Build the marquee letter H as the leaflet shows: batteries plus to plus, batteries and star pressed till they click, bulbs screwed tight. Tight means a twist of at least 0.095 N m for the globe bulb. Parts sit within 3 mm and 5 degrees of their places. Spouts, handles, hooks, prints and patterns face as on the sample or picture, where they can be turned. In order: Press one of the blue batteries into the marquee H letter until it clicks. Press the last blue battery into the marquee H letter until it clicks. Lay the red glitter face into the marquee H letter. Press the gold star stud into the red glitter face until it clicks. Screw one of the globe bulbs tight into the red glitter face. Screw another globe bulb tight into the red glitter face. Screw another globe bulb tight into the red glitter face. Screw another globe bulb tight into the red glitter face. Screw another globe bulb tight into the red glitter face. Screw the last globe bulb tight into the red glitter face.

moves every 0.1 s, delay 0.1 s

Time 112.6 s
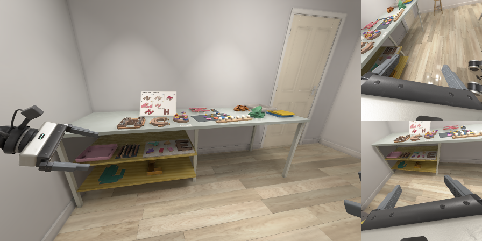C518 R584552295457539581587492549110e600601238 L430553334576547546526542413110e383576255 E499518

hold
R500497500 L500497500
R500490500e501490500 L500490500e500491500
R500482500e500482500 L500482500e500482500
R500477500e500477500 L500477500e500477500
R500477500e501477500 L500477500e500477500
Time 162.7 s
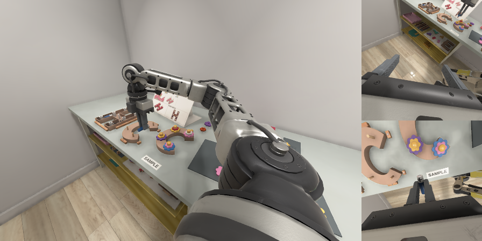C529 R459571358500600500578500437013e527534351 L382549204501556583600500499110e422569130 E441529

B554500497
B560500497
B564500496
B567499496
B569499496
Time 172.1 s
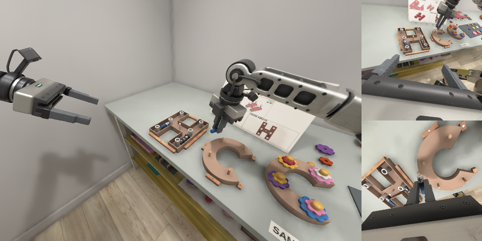C535 R528578341489599510551514415013e585534289 L435547327578556529535500406110e380566260 E509535

R453518517504486500500
R460515514503488501500
R468512512503491501500
R478510509502493500500
R484507506502495500500
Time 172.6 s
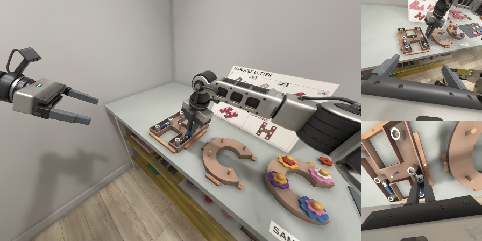C535 R507586349486598513568519429013e568538294 L435547327578556529535500406110e380566260 E509535

R490504504501497500500
R494502503501498500500
R496501501
hold
R500500500
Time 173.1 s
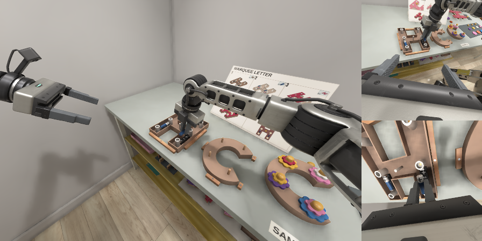C535 R502588350486598514571520433013e564538295 L435547327578556529535500406110e380566260 E509535

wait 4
R500505500
R501510500500499500500
R501512500
R501510499500499500500
R501506499
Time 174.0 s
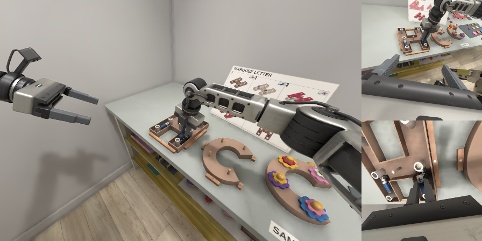C535 R503591350486598514572520433013e564540295 L435547327578556529535500406110e380566260 E509535

R500503500
R500502500
R500504500
R500505500
R500505500
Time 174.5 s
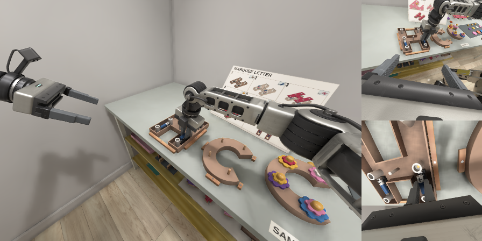C535 R503594350486598514572520434013e565542295 L435547327578556529535500406110e380566260 E509535

R500504500
hold
hold
R500503500
R500505500
R500508500
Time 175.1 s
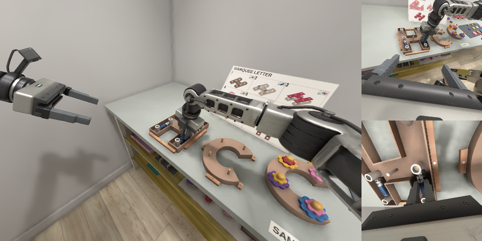C535 R503595350485598514572520434013e565542295 L435547327578556529535500406110e380566260 E509535

R500511500
R500513500
R500514500
R500512500
R500513500
hold
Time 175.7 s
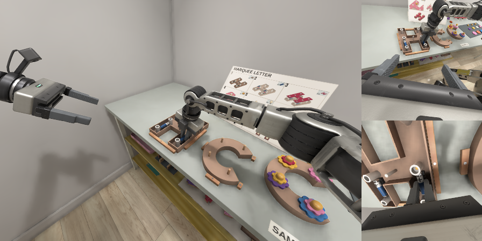C535 R503597351485598514572521434013e565543295 L435547327578556529535500406110e380566261 E509535

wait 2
R500511500
R500507500
R500503500
R500499500
R500497500
hold
R500497500
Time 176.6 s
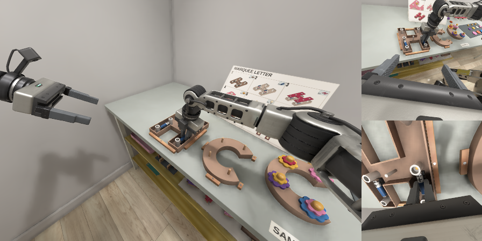C535 R503596350486598513572520434013e565542294 L435547327578556529535500406110e380566260 E509535

hold
hold
hold
hold
R500502500 L498501491
R500504500500500500510 L497501483
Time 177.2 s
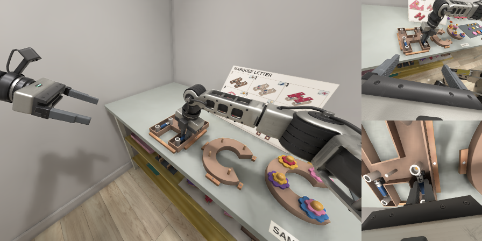C535 R503595350486598514572520434013e565542295 L435547327578556529535500406110e380566260 E509535

R500503500500500500509 L496500478
R500500500 L496500479
R500493500 L498500485
R501485500 L499500493
R508478498
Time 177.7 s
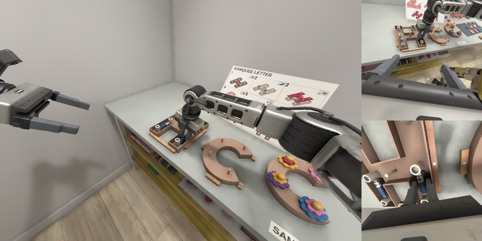C535 R503595350486598514572520434022e565542295 L433547318578556530536500407110e382572256 E509535

R519476496501500498500 L500500499
R534479494503500496500
R547485491504500495500
R553488490504501495500
R554489490504501495500
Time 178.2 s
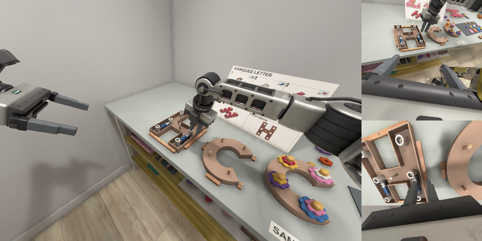C535 R519584347491598519573519435022e582536290 L433547317578556529535500406110e382572256 E509535

R554489490504501494500
R554489490504501494500
R554490490503500494500
R555490490503500494500
R555491490504501494500
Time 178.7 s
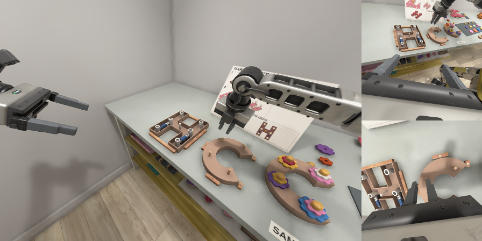C535 R545579342500597525574517435022e599533281 L433547317578556529535500406110e382572256 E509535

R554492490504501494540
R554493490504501494540
R555493490504501494540e526497467
R555494490504501494515e523496467
R555495490504501494500
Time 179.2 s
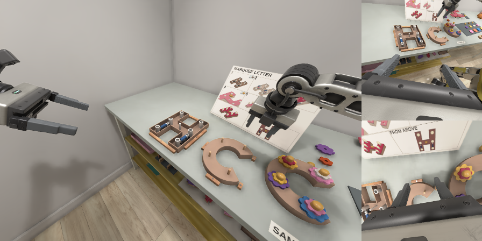C535 R578574336512593534575514435076e617531260 L433547317578556529535500406110e382572256 E509535

R554496490504501494500
R555497489504501494500
R555498490504500494500
R555500490504500494500
R555501490504501494500
